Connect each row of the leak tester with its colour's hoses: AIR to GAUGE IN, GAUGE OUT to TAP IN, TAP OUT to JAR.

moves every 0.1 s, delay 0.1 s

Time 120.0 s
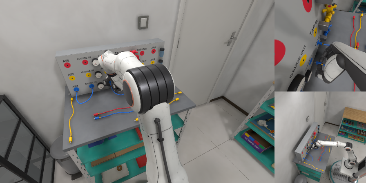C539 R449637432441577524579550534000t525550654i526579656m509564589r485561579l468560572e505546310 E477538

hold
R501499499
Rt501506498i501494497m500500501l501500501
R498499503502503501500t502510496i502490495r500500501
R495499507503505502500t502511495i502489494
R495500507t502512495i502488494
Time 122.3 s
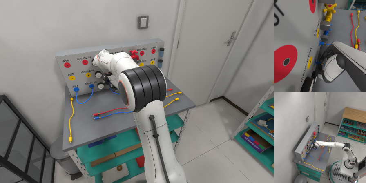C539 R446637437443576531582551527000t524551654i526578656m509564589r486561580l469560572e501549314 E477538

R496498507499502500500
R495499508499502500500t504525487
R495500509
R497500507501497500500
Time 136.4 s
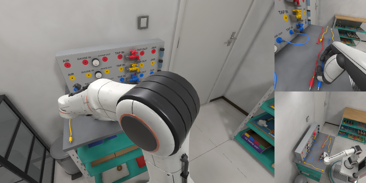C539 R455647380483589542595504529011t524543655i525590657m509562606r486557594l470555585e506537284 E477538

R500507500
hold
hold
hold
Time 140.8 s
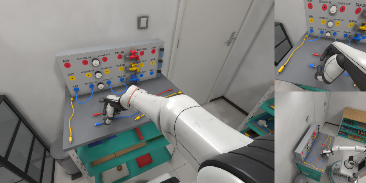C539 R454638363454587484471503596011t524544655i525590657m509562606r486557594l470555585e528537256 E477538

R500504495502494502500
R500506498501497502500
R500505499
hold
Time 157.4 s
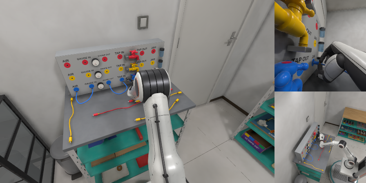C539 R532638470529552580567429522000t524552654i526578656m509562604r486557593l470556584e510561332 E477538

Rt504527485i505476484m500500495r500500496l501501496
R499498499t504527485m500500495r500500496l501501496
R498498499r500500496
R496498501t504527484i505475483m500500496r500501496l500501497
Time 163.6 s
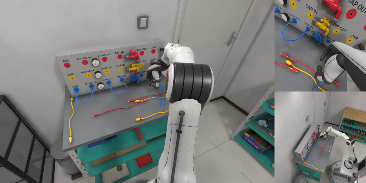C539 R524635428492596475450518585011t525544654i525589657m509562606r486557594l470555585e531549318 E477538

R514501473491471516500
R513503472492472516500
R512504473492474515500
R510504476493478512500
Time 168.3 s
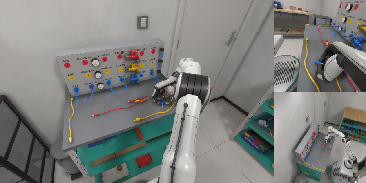C539 R537649401495590456400499509000t526550653i526581656m509562604r486557593l470556584e544566336 E477538

R500502498t500511495i502490494m500500495r500500496l501501496
Rt500512496i502489495m500500495r500500496l501501496
Rr500500496
Rm500500496r500501496l500501497
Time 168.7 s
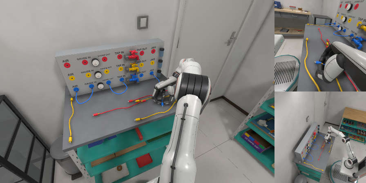C539 R537649401495589456400499509000t526551653i527580655m509562598r486557588l470557578e544566336 E477538

Rm500500496r500501496l500501497
R499500499500501500500m500500496r500501496l500501497
R495491499500505500500m500500496r500501496l500501497
R489480499501510501500m500501496r500501497l500501497
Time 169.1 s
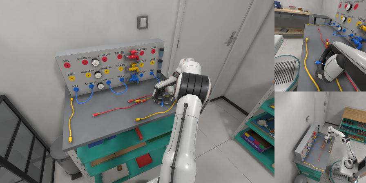C539 R537648400494589455401499512000t525552653i527580656m509562593r486558583l469558575e543565334 E477538

R483474501502516502500t501510496i501490495r499501497
R479474503502521502500t501509497i501491496m500502498r499502498l500501498
R476477506503524503500t501510496i501490495
R474479507503525503500t501511495i502489494r500502499
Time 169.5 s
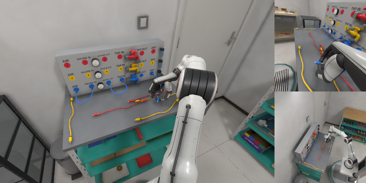C539 R527638403479590461408496540000t525552654i526580656m509564589r486560580l469560572e541555324 E477538

R472483509504526503500
R472487511504526503500t502513495i503487494
R473491513504526502500
R474495514504525501500
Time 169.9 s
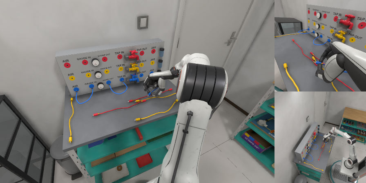C539 R515632409464590475430491571000t525552654i527580657m509564589r486561579l469560572e535545311 E477538

R476498515504525500500
R480499516503526499500
R485499518502526498500
R489498519502526498500
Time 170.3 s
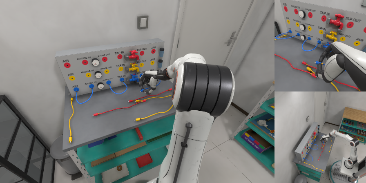C539 R506632417458591491461491592000t525552654i528580657m509564589r486561579l469560572e529540300 E477538

R491497520501526499500
R493497520500526499500
R495497518499524500500
R496497516498522501500
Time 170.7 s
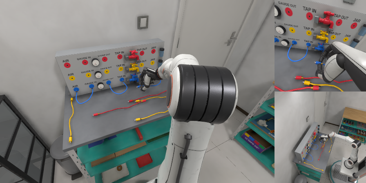C539 R503632427458591505497493600000t525552654i528580657m509564589r486561579l469560572e525538295 E477538

R498499514498520501500
R498500514497518501500
R498500513497516502500
R498500514497515503500
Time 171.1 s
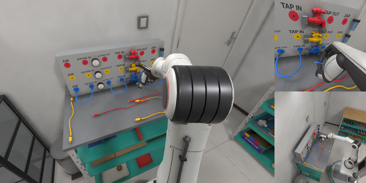C539 R502632433457590512524499597000t525552654i528580657m509564589r486561579l469560572e523538296 E477538

R499500515497515503500
R500501515496516504500
R501500517494517506500
R503501518493519507500
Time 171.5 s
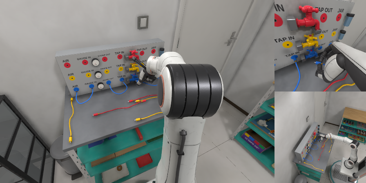C539 R501632440454587516546508588000t525552654i528580657m509564589r486561579l469560572e522540301 E477538

R507503519491520507500
R509504517489521508500
R511505514488520509500
R511505511488519511500t503513493
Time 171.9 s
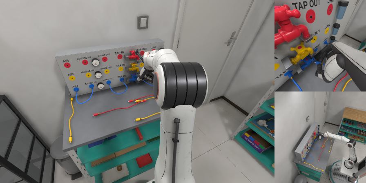C539 R504634448448584517568528568000t525552654i528580657m509564589r486561579l469560572e521544311 E477538

R510505509488517513500
R508505508488515515500
R506504508488512516500
R504503509490510516500
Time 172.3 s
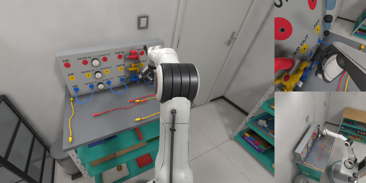C539 R507636452435574515572554543000t526552654i528580657m509564589r486561579l469560572e524550321 E477538

R504501510492508514500
R503501509494506512500
R503500507496504508500
R503500505497503505500
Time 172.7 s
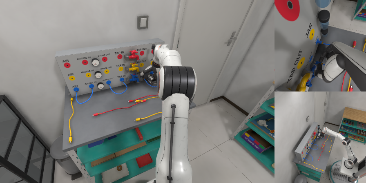C539 R507636456424563516565570530000t526552654i528580657m509564589r486561579l469560572e527556329 E477538

R502499503498502503500t502511495i500489494
Rt502512494i500488494
Rt502511495i501489495
Rt501507497i501493497m500500499r499501499
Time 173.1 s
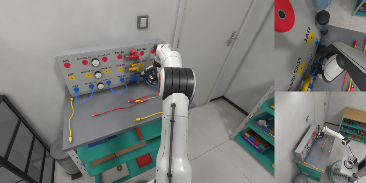C539 R508636457423562516563572527000t526552654i526580657m509564589r486561579l469560572e528558331 E477538

Rt501505498i501495498
Ri501495497
hold
Ri501494497
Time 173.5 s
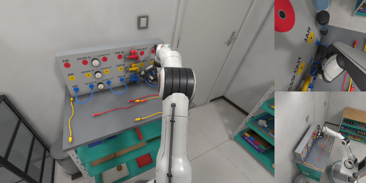C539 R508636457423562516563572527000t527551654i526580657m509564588r485561579l469560572e528558331 E477538

hold
hold
R498500503502503503500t501509496i502491495m500500501r500500501l501499501
R496501506503506505500t501512495i502488494
R497501505502505504500t501513494i502487493
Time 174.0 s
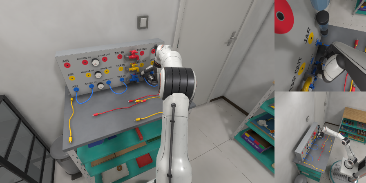C539 R507637459421558520562574526000t527552654i526580657m509564589r485561580l469559572e528558330 E477538

R498499502t500513494i503486493r500501499
R499499501t500513494l500501500
R498499501
R498499502t501512494i502487493
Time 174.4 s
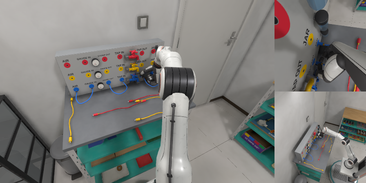C539 R506637460421557522561575525000t525552654i527580657m509564589r486562579l468560572e528558331 E477538

R498498503t501514493i502485492
R498498503500501500500t502516492i503483490
R498498502499501499500t503519491i504481489
R497497501498502499500t504521489i502479487
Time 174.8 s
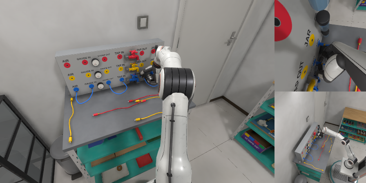C539 R506637461421557523562575524000t523552654i530579657m509564589r486562579l468560572e528559332 E477538

R496496501498502499500t505524487i501476485
R496497500498502499500t507526485i506474483
R497497500498501499500
Rt507526485i506473483
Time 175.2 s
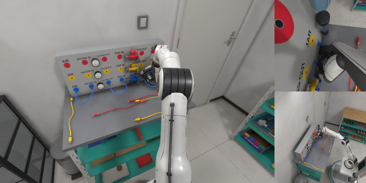C539 R506637462422558523562575521000t521554655i526580657m509564589r486562579l468560572e527559332 E477538

hold
hold
R497496501
R497495501
hold
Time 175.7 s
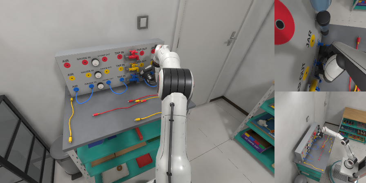C539 R506637462422558523562575521000t521554655i526580657m509564589r486562579l468560572e527560333 E477538

R497495500
R497497500
R496499500
hold
R496499500
R496498501
R496497502
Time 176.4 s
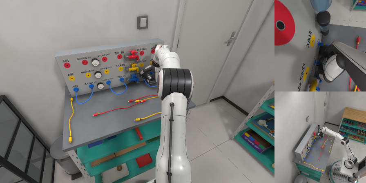C539 R506637462422558523562575520000t521554655i526580657m509564589r486562579l468560572e527560333 E477538

hold
R496497502
hold
hold
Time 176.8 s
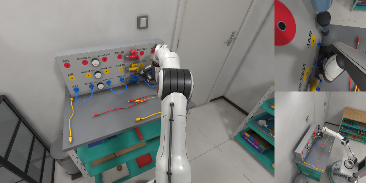C539 R506637462422558523562575521000t520554655i526580657m509564589r486562579l468560572e527560333 E477538

R497496501
R497495500
R497494500
hold
R496497500
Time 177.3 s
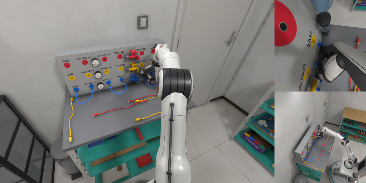C539 R506636462422558523563575520000t521554655i526580658m509564589r486562579l468560572e527560333 E477538

R495501499
R495502499
hold
R495499501
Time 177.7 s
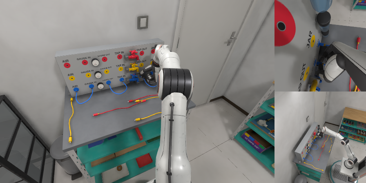C539 R506637462422558523562576521000t521554655i526580658m509564589r486562579l468560572e527560333 E477538

R496498502
R496497502
hold
hold
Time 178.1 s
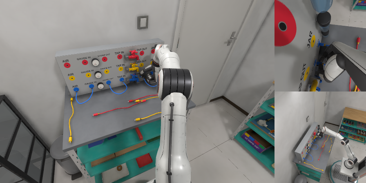C539 R506636462422558523563575520000t521554655i526580658m509564589r486562579l468560572e527560333 E477538

hold
R495497502498502498500
R494496503494505497500
R493495504493506498500
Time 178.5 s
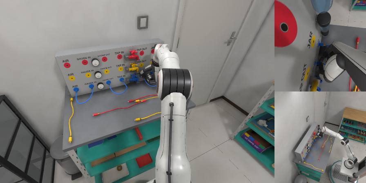C539 R506636463424560523564575516000t519554655i526580658m509564589r486562579l468560572e526561334 E477538

R492495506495505498500t509526484i506471481
R491496507497503498500
R489497507497503498500
R488498506498502498500
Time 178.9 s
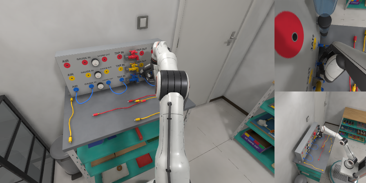C539 R506636464425561524565576509000t516555654i526581659m509564589r486562579l468560572e526564337 E477538

R490499506502499498500
R491499506504497499500
hold
R491499504501499498500
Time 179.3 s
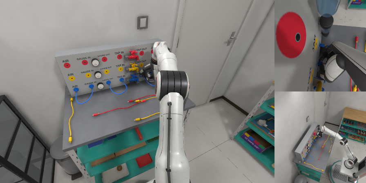C539 R505636465424560524564576513000t516555654i526581659m509564589r486562579l468560572e526564337 E477538

hold
hold
hold
hold
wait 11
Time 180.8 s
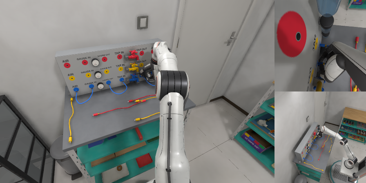C539 R505636465424560523564576513000t516555654i526581658m509564589r486562579l468560572e526564337 E477538

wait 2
R493502500505495500500
R496504497510491501500t512526485
R496504497508493500500t509519490i504478486m500499503r500499502l501498503
Rt506506496i501492494m500499508r500497508
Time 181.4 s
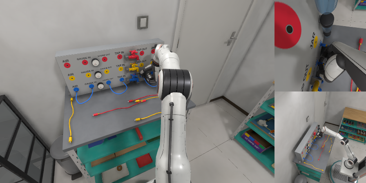C539 R506636464421557523561575525000t520554654i526580658m509564590r486561580l468559573e527560334 E477538

R496501499t505496500i499503498m500498514r500498509l501497510
Rt505495500i499504499r500499505
Rt505494501i499504500m500500507r500500503l501499506
Rt504494502m500500503r500500503l501499503
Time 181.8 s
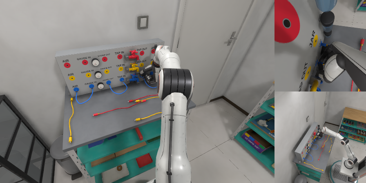C539 R505637464421557523561575526000t523553653i525584657m509562604r486559588l469556582e527560333 E477538

Rt504493502l501500502
Rt504493502r500500503l501500501
R499498495496502501500t503493502r500499502
R501498491493503502500t503492503
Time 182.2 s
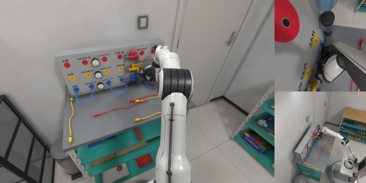C539 R506637463421557522561575525000t526552653i525585657m509561605r486559592l470556584e528560333 E477538

R502498490493503502500r500499501
R503498489494503502500t499492502r500499501
R501498492495502502500t497492502
Rt496493502
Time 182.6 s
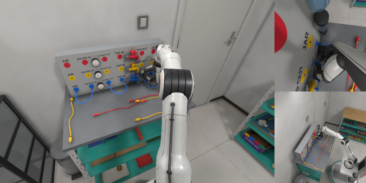C539 R507637459420556520559579515003t528549654i525585657m509561605r486557593l470556584e529561334 E477538

R499498498t496494502i500499500
Rt495494501i500499499
Rt495495501
R498498498
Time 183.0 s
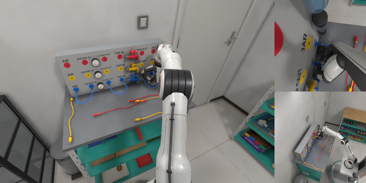C539 R507637459419556519559580514003t526548655i525584656m509561605r486557593l470556584e529562334 E477538

Rt496495502i500499500
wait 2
Rt498496501
hold
R497500498
R496502498t499497501
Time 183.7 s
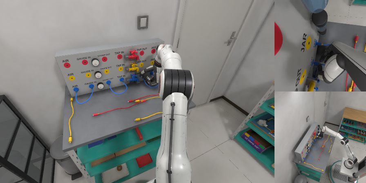C539 R507637459419556519559580515003t523548655i525584656m509561605r486557593l470556584e529562334 E477538

hold
Rt501498500
Rt501499500
Rt502503500i500498500
Rt502506500i501495501
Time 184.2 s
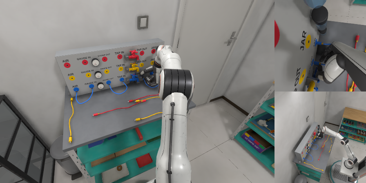C539 R506638459419556520559579515004t522547655i525584656m509561605r486557593l470556584e529561334 E477538

hold
Rt501500500i501495500
Rt501500499i500499499
Rt502510495i502490494m500501498r500500498l500500498
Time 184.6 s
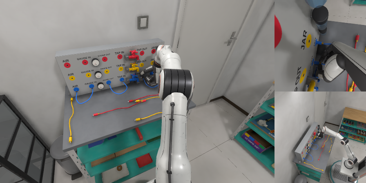C539 R506638459420556520559579515000t524551655i526579658m509561605r486557593l470556584e528561334 E477538

Rt503520489i503482488m500500495r500500496l500500496
Rt504527485i505476484r500500496l501500496
Rm500500495r500500496l501501496
R500496500m500500496r500500496l501501496
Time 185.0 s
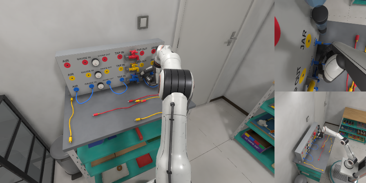C539 R506638459420556520559579515000t523553654i528576655m509561600r486557589l470556580e528561334 E477538

R500495500t505524487i504479488m500500496r500501496
R499495502i505479487m500500496r500501496l500501497
R497496504t506526485i505477485m500500496r500501496l500501497
R495497505m500500496r500501496l500501497
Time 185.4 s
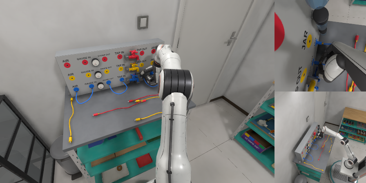C539 R506637460420556519559579514000t522554654i526577655m509562595r486558584l470557576e528562335 E477538

R494496506m500501496l500501497
R494496507m500501497r499502498l500501498
R495496507
Rm500501498r499502499l500501499
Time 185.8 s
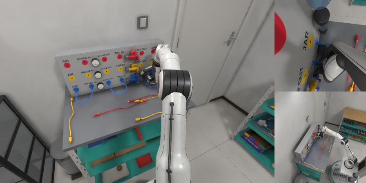C539 R506638461420556520559579514000t521554654i526577655m509563590r486559581l469559573e528563336 E477538

hold
hold
hold
R495495503
R494494503
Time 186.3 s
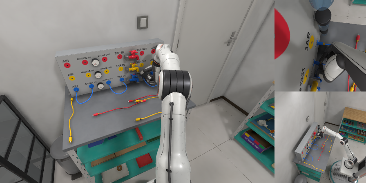C539 R505637461420556520559579514000t521554654i526577655m509564589r486561580l469560572e528563336 E477538

R493494504
R493493505
R492494506
R492494507
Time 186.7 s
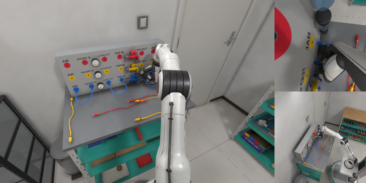C539 R505637461420557520559579513000t521555654i526578655m509564589r486561580l469560572e528563336 E477538

R492495507
R493496507
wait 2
R497497502t507522487i505478487m500500502l501499501
R500498498t505513493i502488494m500499507r500500504l502497504
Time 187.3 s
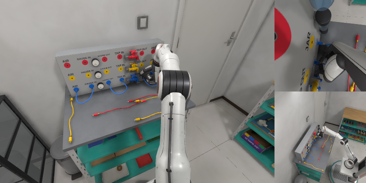C539 R505637461420556520559579513000t521555654i526578655m509564589r486561580l469560572e528563336 E477538

R500498498t504499499i500502500m500497511r500498506l501498507
Rt503495500i499507501m499500509r500497511l501498507
Rt503494500i499508501m499500505
Rt503493501i499507501m500500503r500499507l500500502
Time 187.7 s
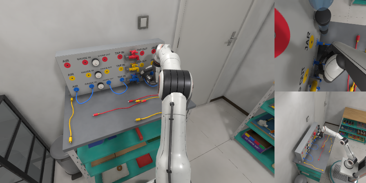C539 R506637461420556520559579515000t522553653i526582656m509562600r486558589l470556580e528563335 E477538

Ri499502501m500500503r500500503l500500502
R500495499t503494502m500500503l500500502
R505492497t503494502m500500503l500500502
R512488494t503494502i500498500m500500503l501500502
